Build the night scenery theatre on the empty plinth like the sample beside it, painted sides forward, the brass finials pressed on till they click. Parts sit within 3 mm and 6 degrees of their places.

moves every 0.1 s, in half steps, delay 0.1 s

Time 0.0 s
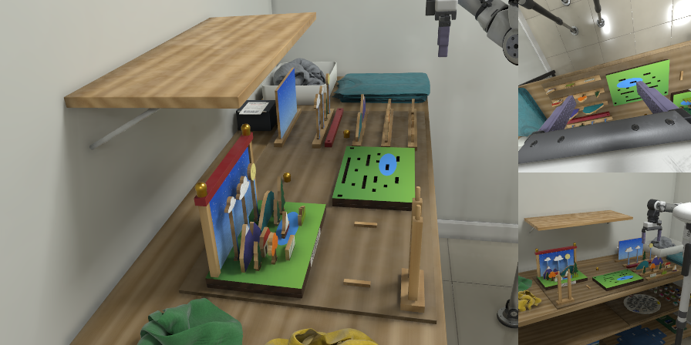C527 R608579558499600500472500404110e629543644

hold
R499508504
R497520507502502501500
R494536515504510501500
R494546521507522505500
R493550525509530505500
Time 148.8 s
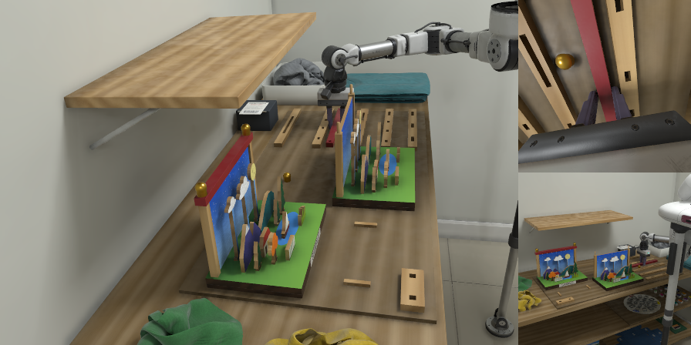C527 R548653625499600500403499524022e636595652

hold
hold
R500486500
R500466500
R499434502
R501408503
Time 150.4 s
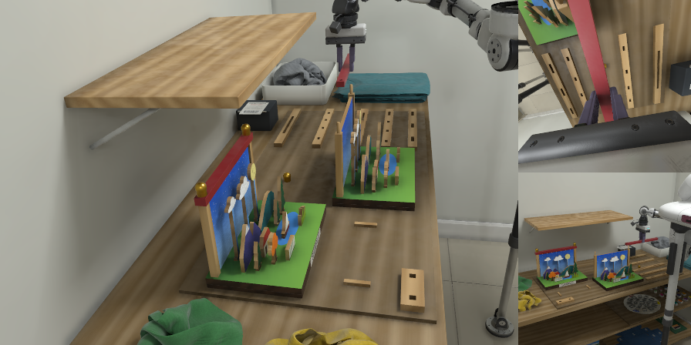C527 R555598603499600500403499524021e632555647

R490460396e437476470
R486468394e430482465
R482476395
R481484392
R479490392500502500500
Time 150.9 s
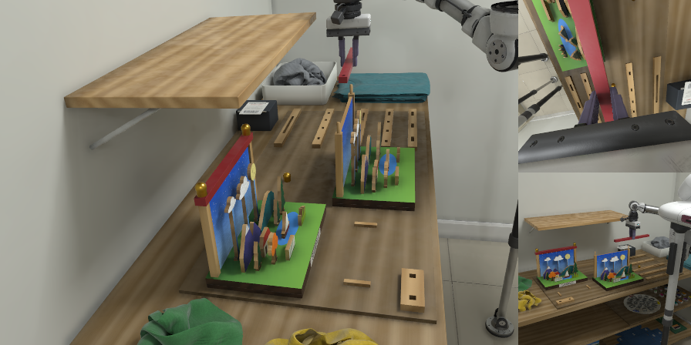C527 R552589574499600500403499524021e613548636

R477496391
R476506393e423502439
R477516395e419524442
R480528411e434524447
R486538430
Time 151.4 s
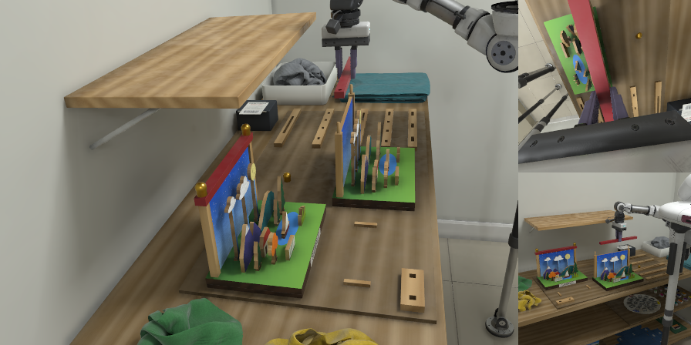C527 R546590545499600500403499525021e593548619

R491536460
R498528489
R500514500
hold
R500500500
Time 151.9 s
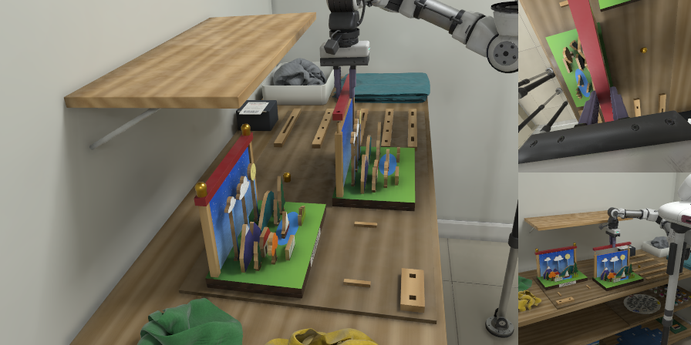C527 R544597538499600500403499525021e590551616

hold
hold
R500504500
R500508500
R500508500499500502500
R500508500
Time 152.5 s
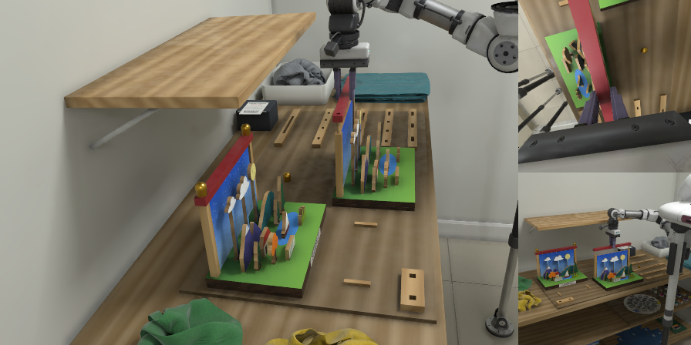C527 R544599538498600499403499525021e590551617

R500508500
R500508500
R500516500
R500524500
R500526500
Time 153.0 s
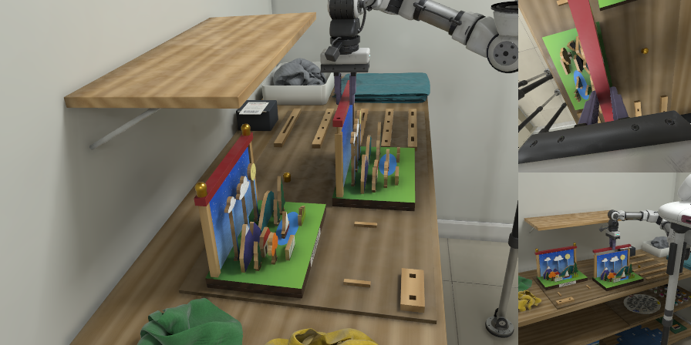C527 R544603538498600499403498525021e589553617

R500522500
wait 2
R500500500
hold
R500500500500500500510
R500500500498500499508
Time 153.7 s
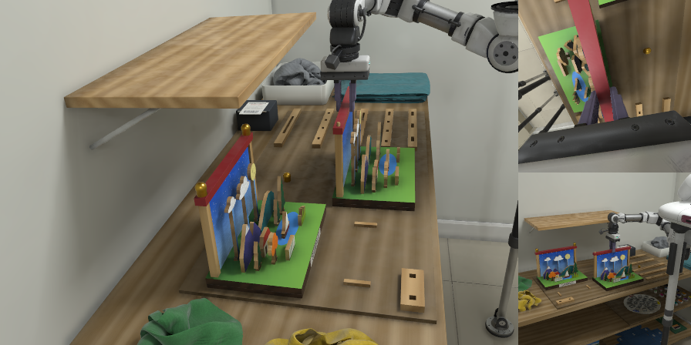C527 R544606538498600499403498525021e589554618

hold
hold
hold
hold
R500498500
R500486500
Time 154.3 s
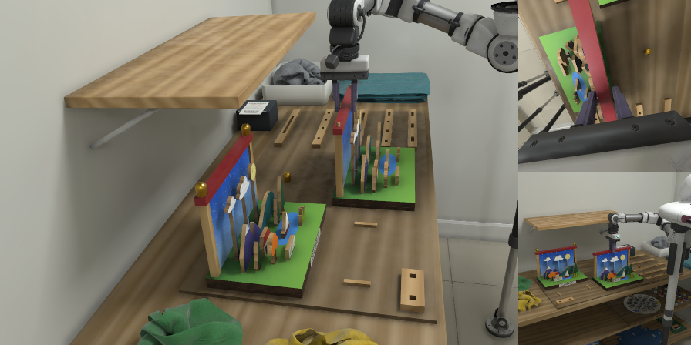C527 R544606538498600499403499525029e589555618

R500470504500498500500
R506448519502492501500
R510432540502484501507
R515438561500476500500
R520454576500468500512
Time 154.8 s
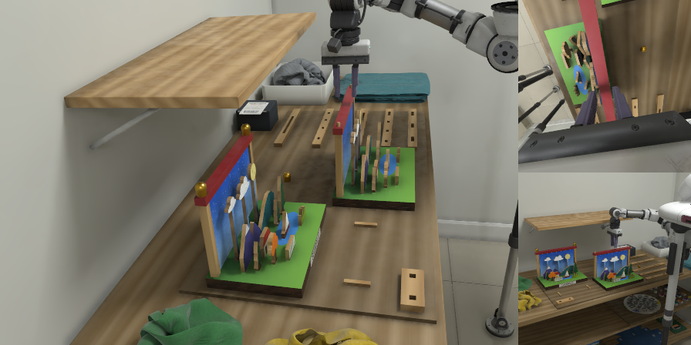C527 R546594544498600499401498517030e595550622

R521474581500466500500
R520486578501466498500
R519496574501464498500
R519502569500464500500e547512539
R518510567502466501500e553500535
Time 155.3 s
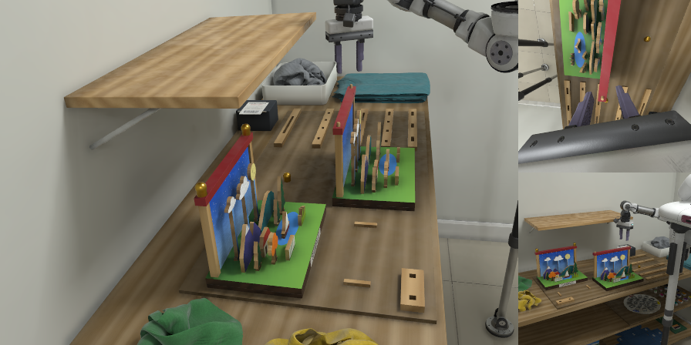C527 R551589565499600499401499484041e608555635

R517512562502466501500e550502532
R514518559501466498500e551500530
R514522559501466498500e548504527
R513526556500464500500e541522526
R512530554500464500500e542518524
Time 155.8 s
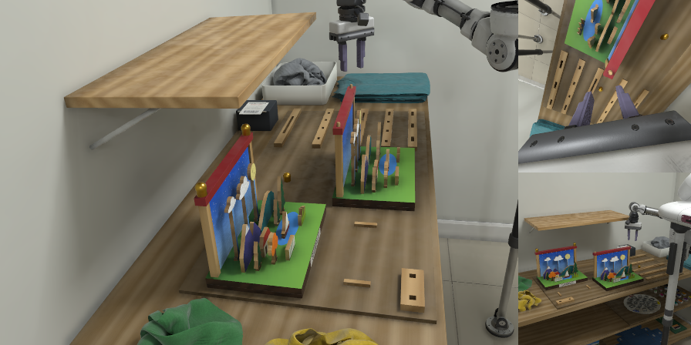C527 R556593582499600500412499453041e621557644

R513534552500466500500e546506520
R511538549500466500500e540516519
R510544547500464500500
R506548545500464500500e532524516
R503554542502466501500e534510513
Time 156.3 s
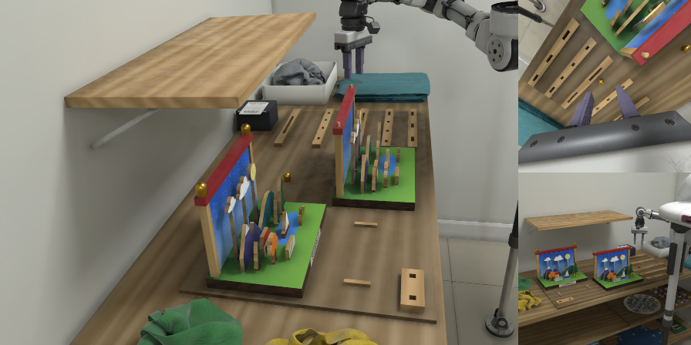C527 R558604595499600499432499426041e632563649

R500558539502466501500e524520511
R494566532500464500500e511536511
R488572525500464500500
R485582518500466500500
R481590510500468500500
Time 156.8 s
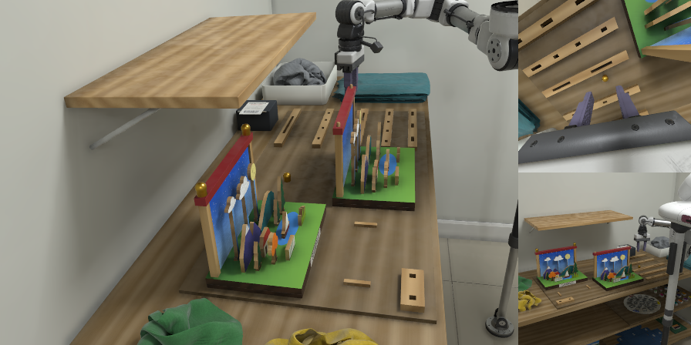C527 R557622605500600500460500408041e635573652

R485586505500476500500
R491574501500486500500
R498552499
R500532500
R500514500
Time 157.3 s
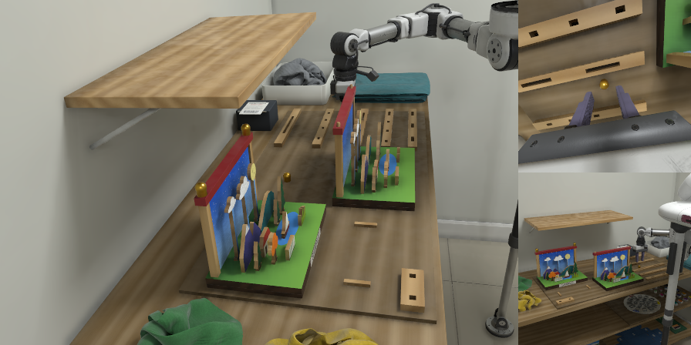C527 R554641606500600500475500403041e633581652

hold
hold
hold
hold
R499518502502498501500
R499538502
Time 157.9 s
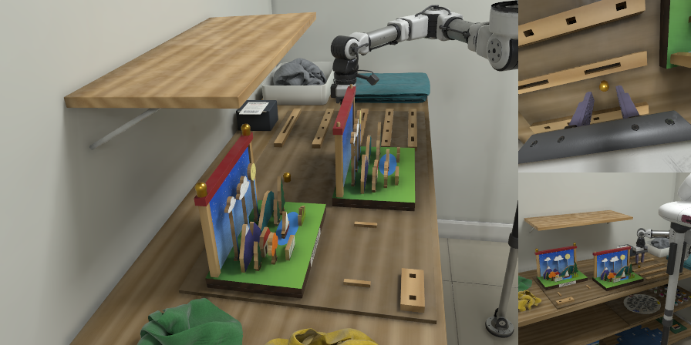C527 R554644606500600500475500403041e633582652

R500546500
R500544500500500500489
R500530500
R500516500
R500506500
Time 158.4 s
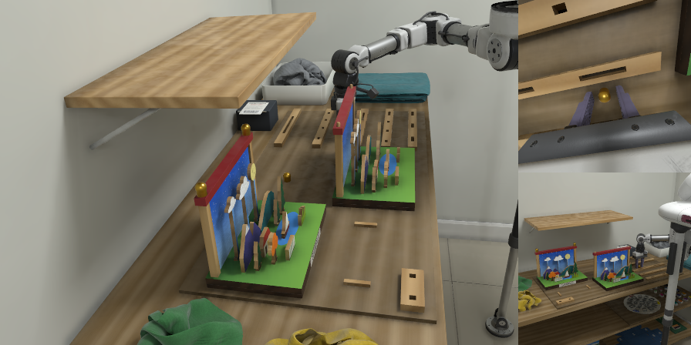C527 R554653606500600501476501403036e632587652

hold
R500500500500500500470
hold
R500500500
hold
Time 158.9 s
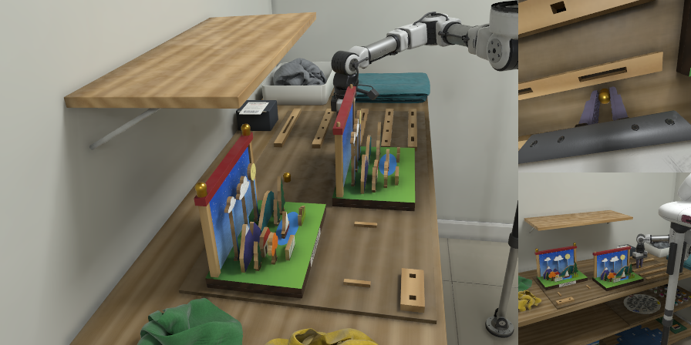C527 R554653606500600501476501403020e632587652

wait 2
R500484500
R500466500500502500500
R502440501500514500500
R504420501500524500500e504466500
R504416500500532500500e504464500
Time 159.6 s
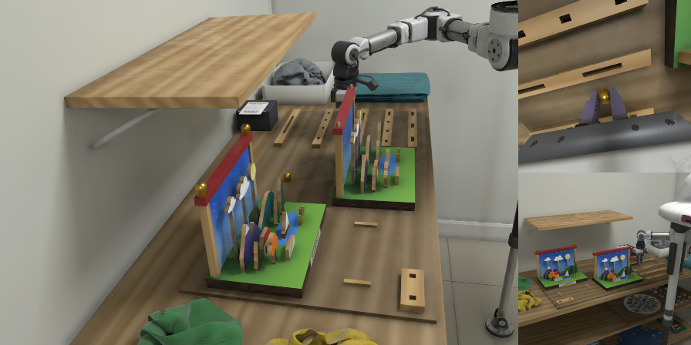C527 R554641606499600501467500406020e633581652

R507422498500536500500
R507430498500536500500
R510438497500536500500
R510440495500536500500
R510444495500536500500
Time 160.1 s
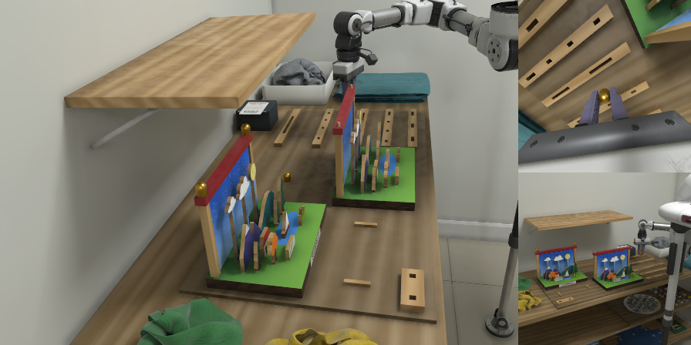C527 R557622605499600501437500423020e635571652

R511446493498536499500
R510446491498536499500
R509448488501536498500
R506450483501536498500
R503452480500536500500
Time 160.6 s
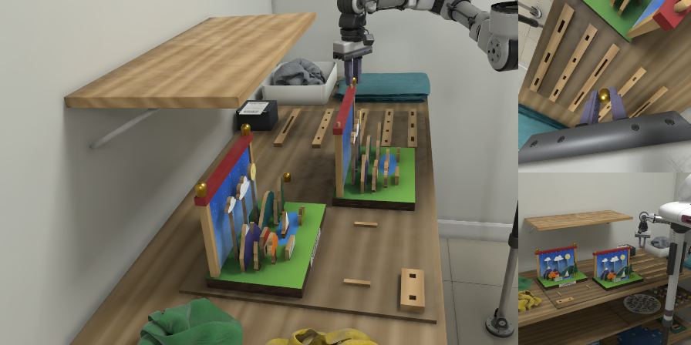C527 R559608602500600500414500449020e636561650

R500452478500536500500
R497452473500536500500
R494452470500536500500
R494454466500536500500
R493456463500536500500
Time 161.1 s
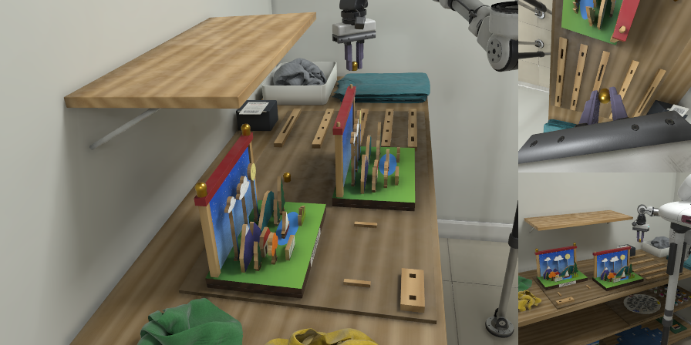C527 R559594594500600500402500481020e633550645

R489460455500536500500e474470479
R488464446500536500500e460490483
R483476436500536500500e453488476
R482490429497534501500e448494474
R482516433499528502500e445514481
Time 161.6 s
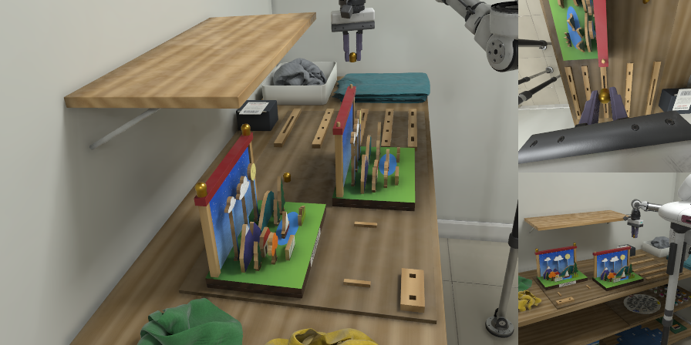C527 R555587579499600500401499515020e622545639

R486540448500520500500e454518487
R493542472500510500500e476514495
R499530491
R501514498
R500504500
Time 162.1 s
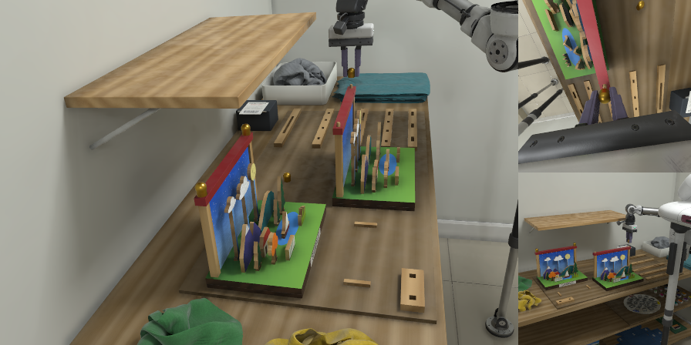C527 R553595571499600500403499524020e616548637

hold
hold
R500506500
R499514502498500499500
R497518501
R500518500
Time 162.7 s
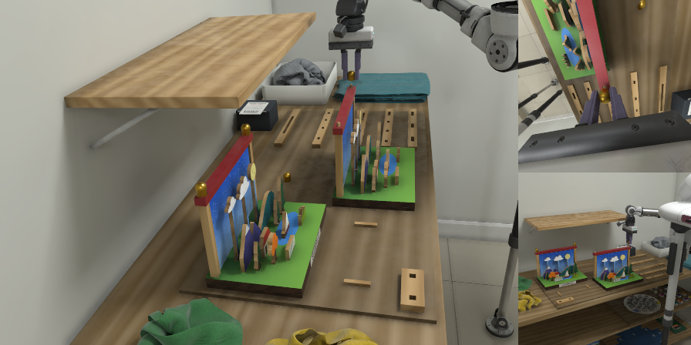C527 R553597572499600499403499524020e615550638

R501514498
R500508500
R500508500
R500510500
hold
